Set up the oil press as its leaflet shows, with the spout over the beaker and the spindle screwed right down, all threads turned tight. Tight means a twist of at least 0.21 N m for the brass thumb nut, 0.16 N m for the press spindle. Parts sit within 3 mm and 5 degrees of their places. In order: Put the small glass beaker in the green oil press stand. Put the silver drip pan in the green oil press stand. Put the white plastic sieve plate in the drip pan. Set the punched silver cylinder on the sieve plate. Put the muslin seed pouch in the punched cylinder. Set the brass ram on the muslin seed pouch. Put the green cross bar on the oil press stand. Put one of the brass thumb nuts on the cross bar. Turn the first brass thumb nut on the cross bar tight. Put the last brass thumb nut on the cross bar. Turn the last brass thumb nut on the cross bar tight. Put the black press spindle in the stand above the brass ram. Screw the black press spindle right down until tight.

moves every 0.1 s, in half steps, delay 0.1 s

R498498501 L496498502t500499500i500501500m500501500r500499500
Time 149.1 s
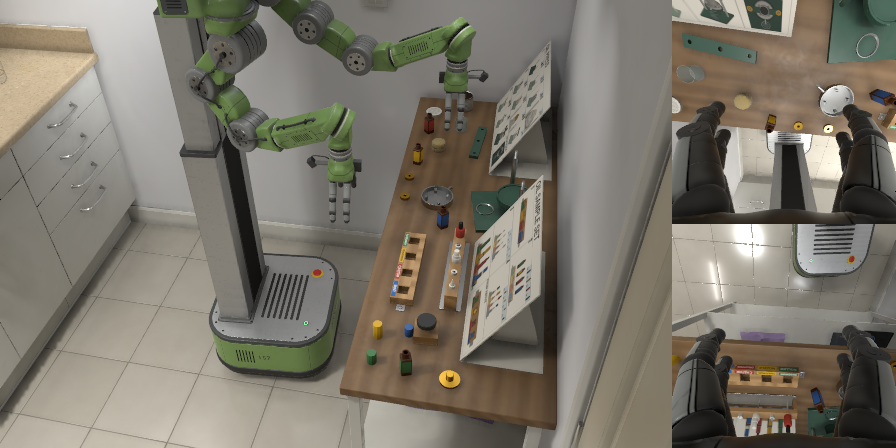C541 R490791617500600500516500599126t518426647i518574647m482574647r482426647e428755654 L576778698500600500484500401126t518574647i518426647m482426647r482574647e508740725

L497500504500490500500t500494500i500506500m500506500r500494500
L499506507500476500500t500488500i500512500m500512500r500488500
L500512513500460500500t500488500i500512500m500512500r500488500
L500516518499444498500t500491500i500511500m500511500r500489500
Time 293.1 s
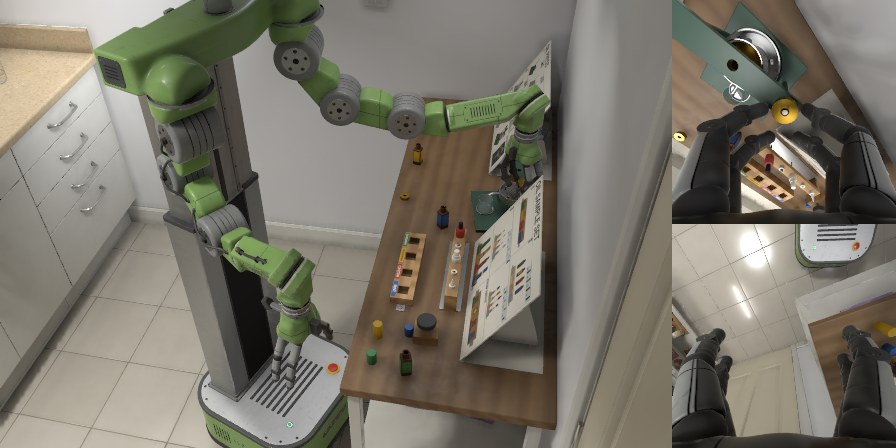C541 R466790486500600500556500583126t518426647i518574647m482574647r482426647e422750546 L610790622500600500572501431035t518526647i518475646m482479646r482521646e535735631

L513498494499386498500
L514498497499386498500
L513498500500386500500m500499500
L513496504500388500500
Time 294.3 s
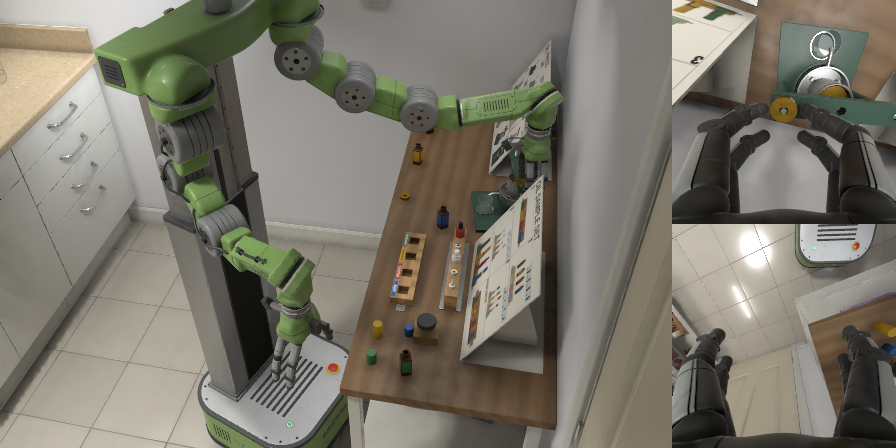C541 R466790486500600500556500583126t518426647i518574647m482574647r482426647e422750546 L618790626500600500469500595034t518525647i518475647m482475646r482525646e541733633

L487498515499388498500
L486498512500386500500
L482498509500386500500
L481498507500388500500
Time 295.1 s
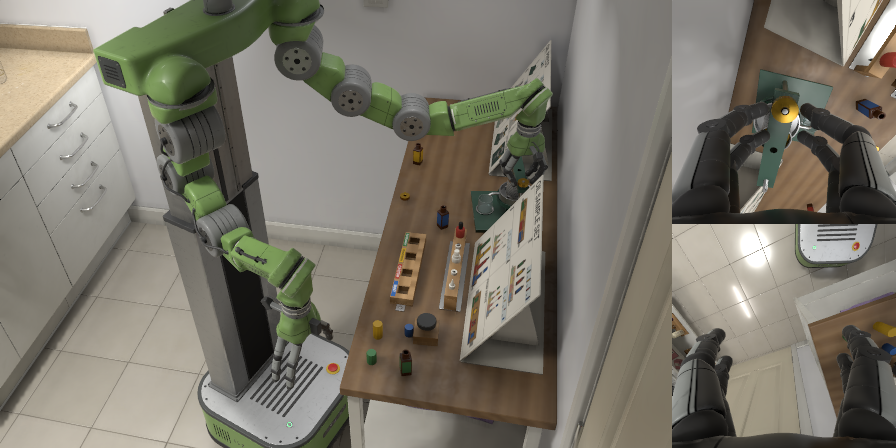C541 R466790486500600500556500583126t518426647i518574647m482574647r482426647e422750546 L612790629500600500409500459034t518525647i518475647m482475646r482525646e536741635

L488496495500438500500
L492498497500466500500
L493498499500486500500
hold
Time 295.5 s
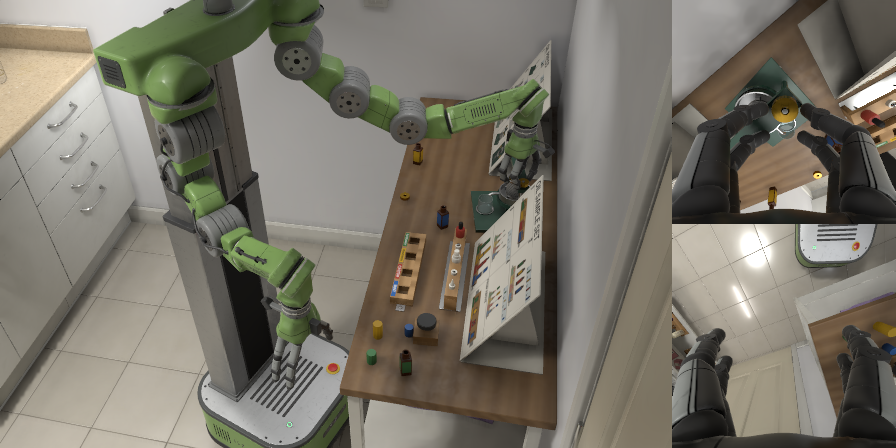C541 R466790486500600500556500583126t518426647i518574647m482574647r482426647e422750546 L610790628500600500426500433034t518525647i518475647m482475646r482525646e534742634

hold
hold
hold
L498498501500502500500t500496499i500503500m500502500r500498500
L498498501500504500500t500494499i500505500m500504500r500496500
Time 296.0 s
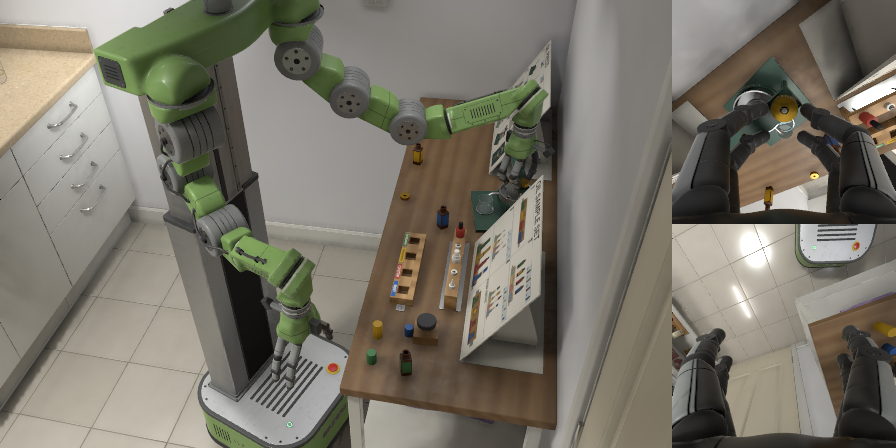C541 R466790486500600500556500583126t518426647i518574647m482574647r482426647e422750546 L610789628500600500425500434032t518524647i518476647m482476646r482524646e535742634

L498500501500508500500t500495500
L498498501500516500500t500499500i500505500m500504500r500496500
L502498504500536500500t500501500i500501500m500504500r500496500
L505498506500558500500t500498499i500503499m500502500r500498500
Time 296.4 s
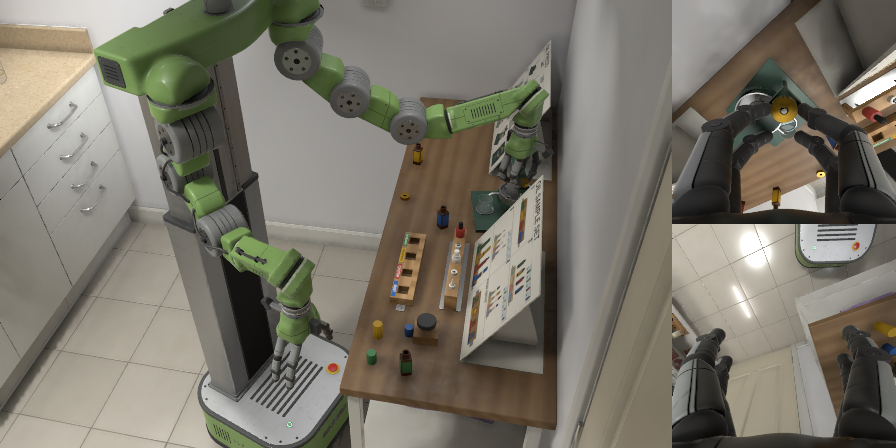C541 R466790486500600500556500583126t518426647i518574647m482574647r482426647e422750546 L611790629500600500417500445028t518522647i518478647m482480646r482520646e535741635

L509498504500586500500t500492498i500509497m500507498r500493498
L513498503499606498500t500488496i500516494m500512495r500488495
L515498499500616500500t500489497i500517494m500514495r500486495
L514496497502618499500t500488496i500518494m500511496r500489496
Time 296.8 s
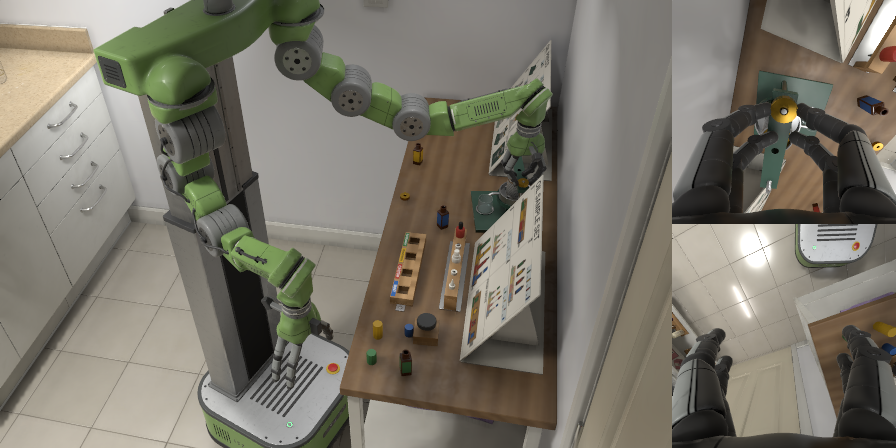C541 R466790486500600500556500583126t518426647i518574647m482574647r482426647e422750546 L614790629500600500401500515023t518519646i518480646m482491643r482509643e538738635

L512496492500618500500m500505498
L510496488500618500500r500497499
L508496485500618500500
L505498484499618498500
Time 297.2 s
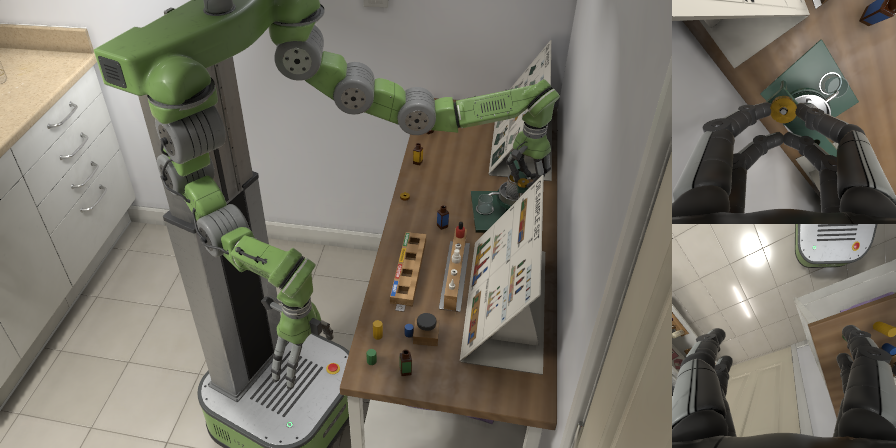C541 R466790486500600500556500583126t518426647i518574647m482574647r482426647e422750546 L618790627500600500458500591022t518519646i518480646m482493642r482506642e540733634

L500496482499618498500
L496496482500618500500e500498491
L491498482500616500500e498502492
L488498484500616500500e496504491
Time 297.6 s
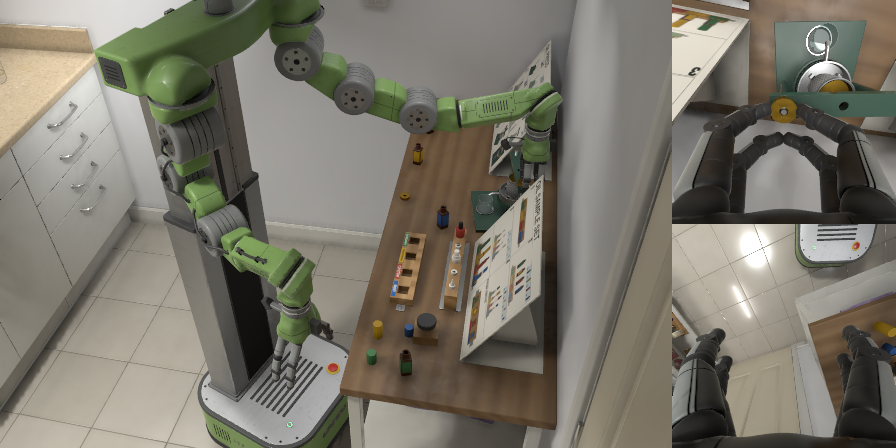C541 R466790486500600500556500583126t518426647i518574647m482574647r482426647e422750546 L618790623500600500542500591022t518519646i518480646m482493642r482506642e540733632

L484498486502618499500e494508492
L481498489502618499500e492512493
L479498493500618500500e489514496
L479498497501618502500
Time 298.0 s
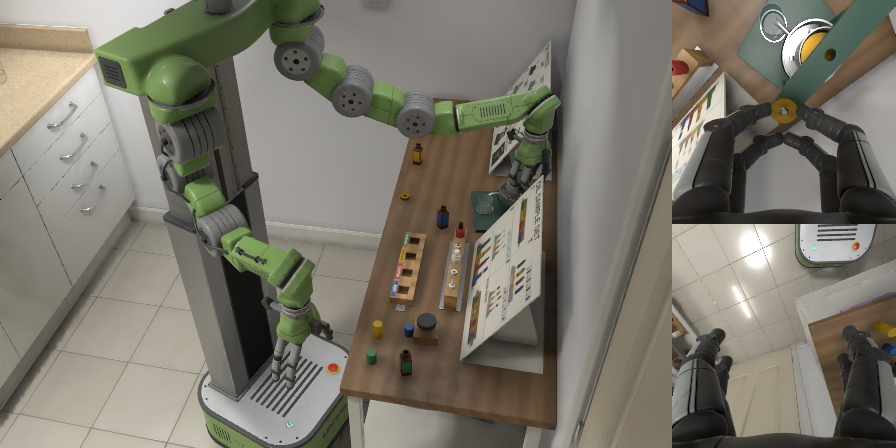C541 R466790486500600500556500583126t518426647i518574647m482574647r482426647e422750546 L615790620500600500597500525022t518519646i518481646m482493642r482506642e538736631

L478498500501618502500
L478496504500618500500
L479496508500618500500
L481498512502612499500
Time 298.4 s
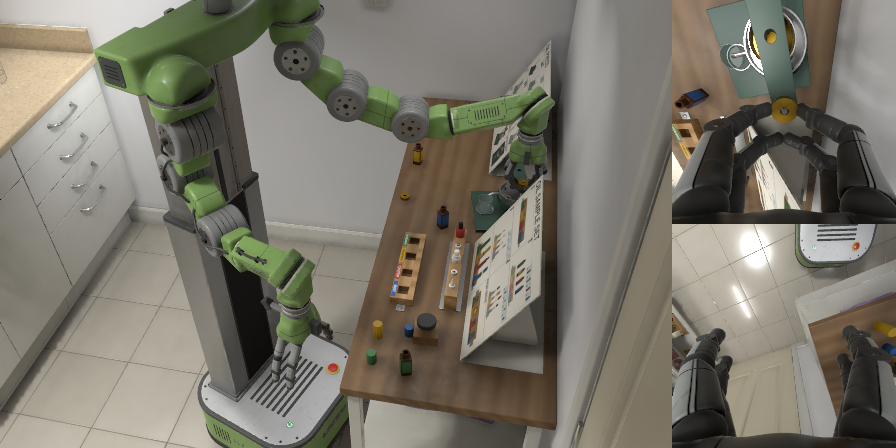C541 R466790486500600500556500583126t518426647i518574647m482574647r482426647e422750546 L611790621500600500581500442022t518519646i518481646m482493642r482506642e535738631

L486496512502590499500
L491496509500564500500
L495498507500534500500
hold
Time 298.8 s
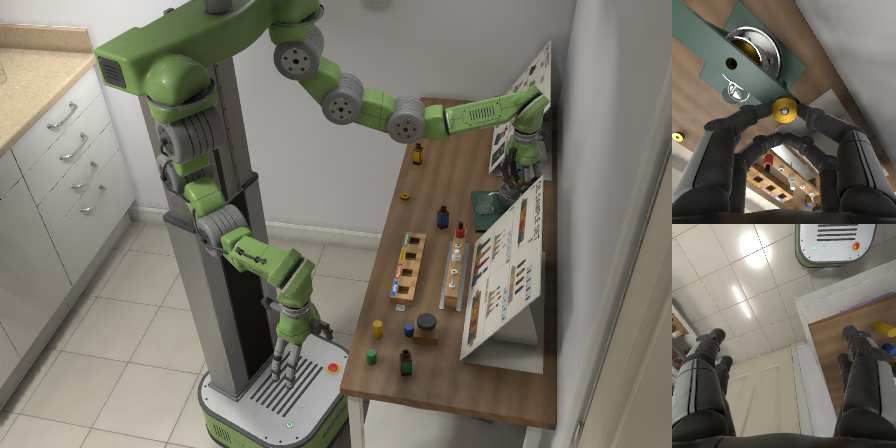C541 R466790486500600500556500583126t518426647i518574647m482574647r482426647e422750546 L609790622501600500552500414022t519520647i518481646m482493642r482506642e533739632

hold
L498496501501500502500t500484494i500520492m500506497r500494497
Lt500476489i500531485m500517491r500483491
L496498502500500500500t500473486i500536480m500522487r500479487
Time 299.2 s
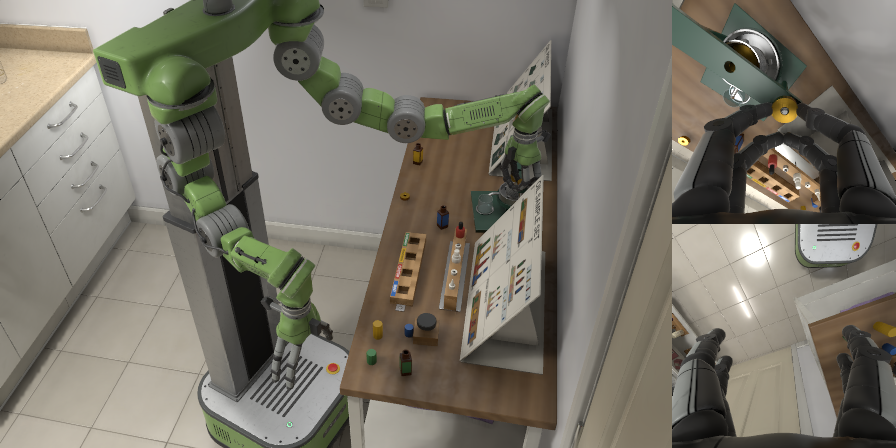C541 R466790486500600500556500583126t518426647i518574647m482574647r482426647e422750546 L609790622500600500551500414021t519519646i518481646m482494641r482505641e533738632

L496496502499502498500t500471486i500538479m500523487r500478487
L497496504500510500500r500478487
L496496504500520500500
L496496506502524499500
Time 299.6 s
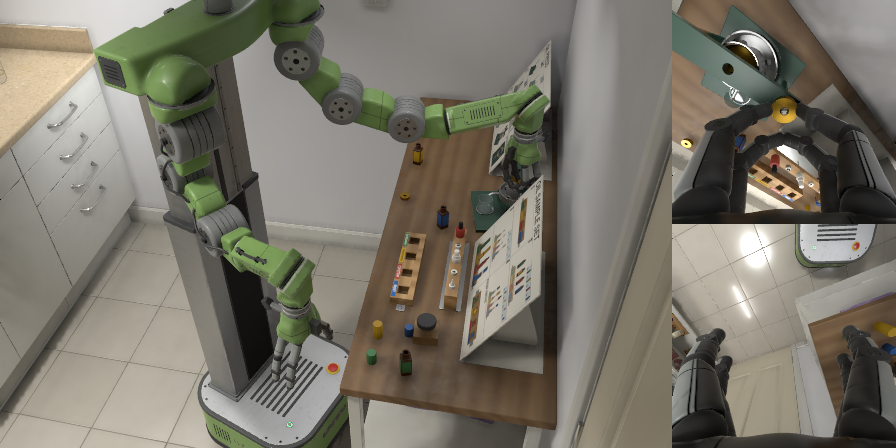C541 R466790486500600500556500583126t518426647i518574647m482574647r482426647e422750546 L609790623500600500545500411021t519518646i518481646m482495641r482505641e533738632

L496496506502524499500
L496496506500524500500
L496496506499524498500
L496496506499524498500
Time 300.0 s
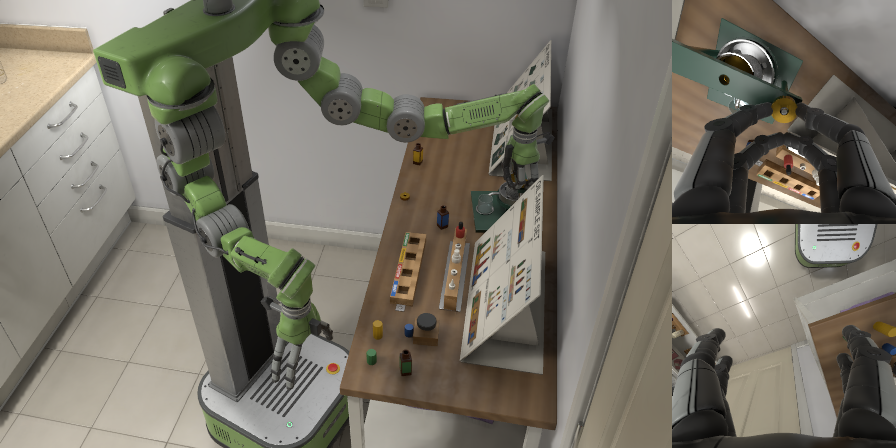C541 R466790486500600500556500583126t518426647i518574647m482574647r482426647e422750546 L609790623500600500526500403021t519518646i518481646m482495641r482505641e533738632

L496496506500526500500
L496496506500526500500
L496496506502524499500
L496496506502524499500
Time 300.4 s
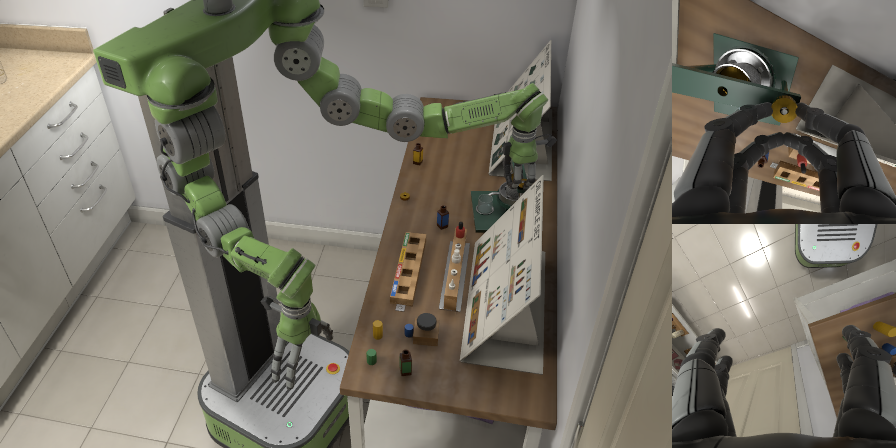C541 R466790486500600500556500583126t518426647i518574647m482574647r482426647e422750546 L609790624500600500510500400021t519518646i518481646m482495641r482505641e532738633

L498496505500524500500
hold
hold
hold
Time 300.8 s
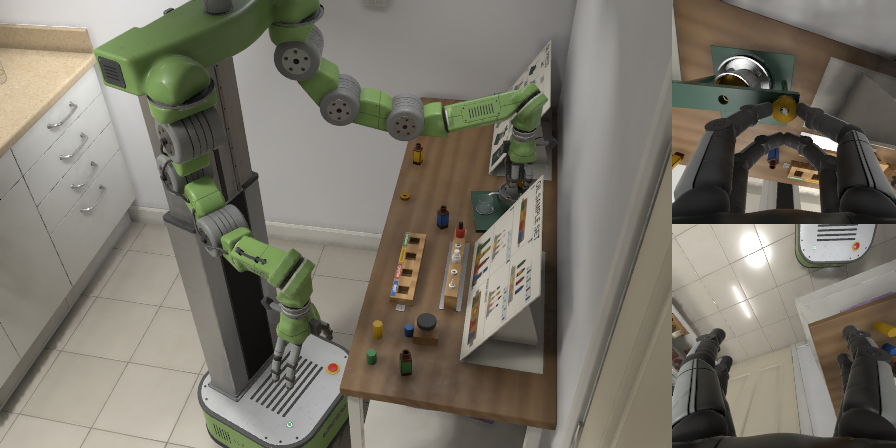C541 R466790486500600500556500583126t518426647i518574647m482574647r482426647e422750546 L609790625500600500499500400021t519518646i518481646m482495641r482505641e533738633

L496496502499502498500
hold
hold
L498496501502502499500
L497496504502510499500t499472486i501538480
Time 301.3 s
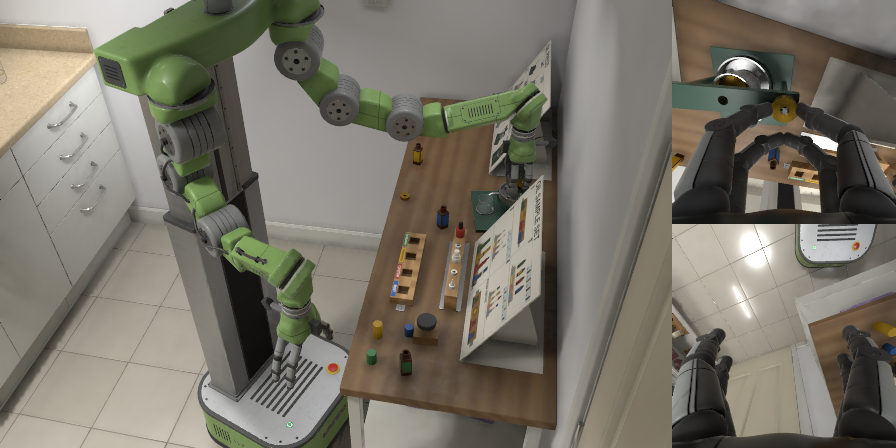C541 R466790486500600500556500583126t518426647i518574647m482574647r482426647e422750546 L609790625500600500498500400021t519518646i518481646m482495641r482505641e532738633

L498496505500520500500i501538480
L498496505500524500500i501538480
L498496505500524500500i501538479
L498496505499524498500i502538479
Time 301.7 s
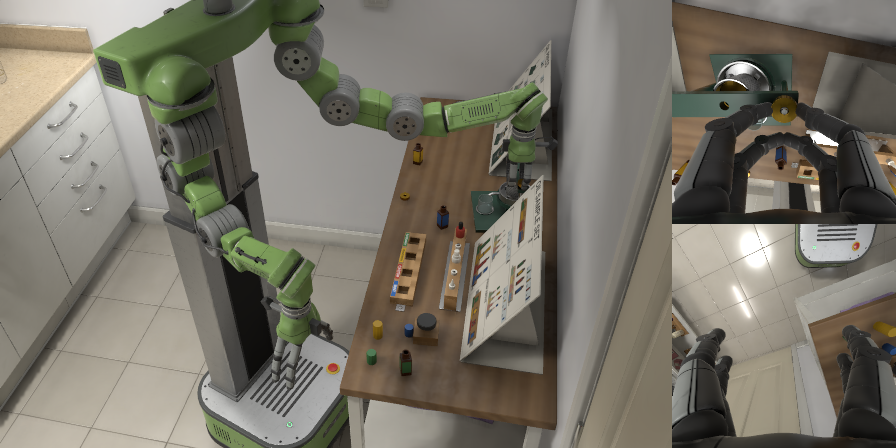C541 R466790486500600500556500583126t518426647i518574647m482574647r482426647e422750546 L609790626500600500483500402021t519518646i518481646m482495641r482505641e532737633

L498496505499522498500i502538479
L498496505500524500500i502538479
L498496505500524500500i502538479
L500496504500524500500i502538479
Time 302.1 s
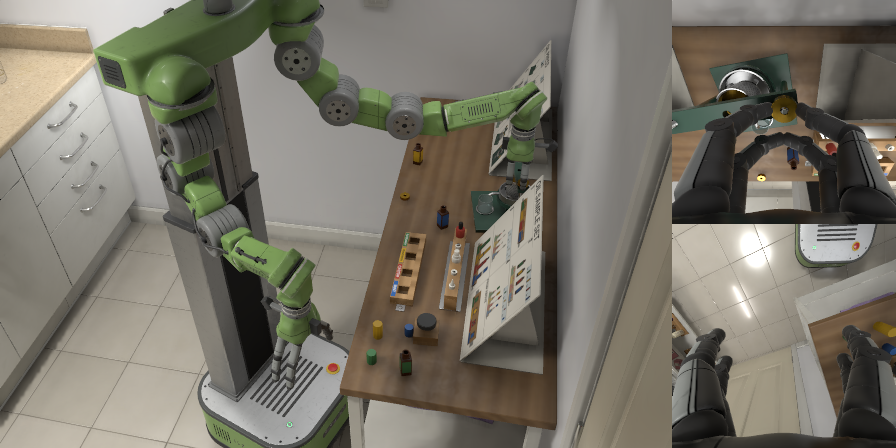C541 R466790486500600500556500583126t518426647i518574647m482574647r482426647e422750546 L609790626500600500468500405021t519518646i518481646m482495641r482505641e532737634

L500496504500524500500i502538479
L500496504499524498500i502538479
L500496504499522498500i502538479
L499496503502514499500i502538479
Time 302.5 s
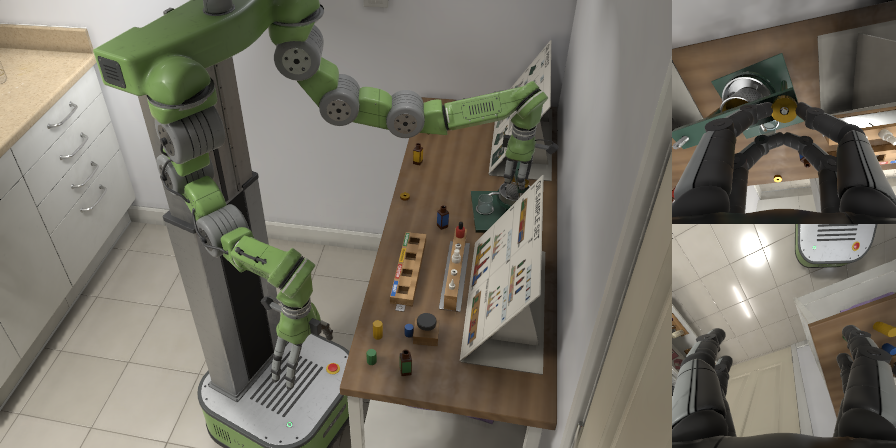C541 R466790486500600500556500583126t518426647i518574647m482574647r482426647e422750546 L609790627500600500453500412021t519518646i518481646m482495641r482505641e533736634

Li502538479
Li502538479
Li502538479
Lt499478491i502530486m500517491r500483491
Lt500492497i501511496m500506497r500494497
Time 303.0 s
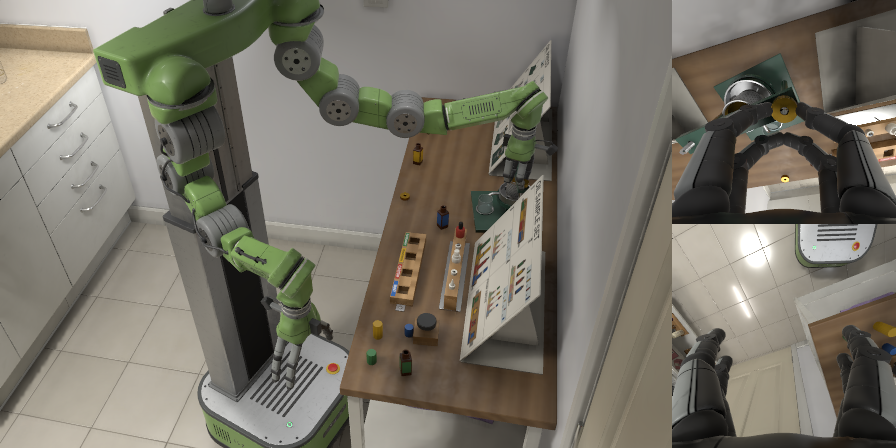C541 R466790486500600500556500583126t518426647i518574647m482574647r482426647e422750546 L609790627500600501450501413021t520519646i518481646m482495641r482505642e533736634

L496496500499494498500t500501500i500499500m500499500r500501500
L496498496499470498500t500501500
L494498492500444500500t500501500i500498500m500499500r500501500
L494498487498420501500t500501500i500498500m500498500r500502500
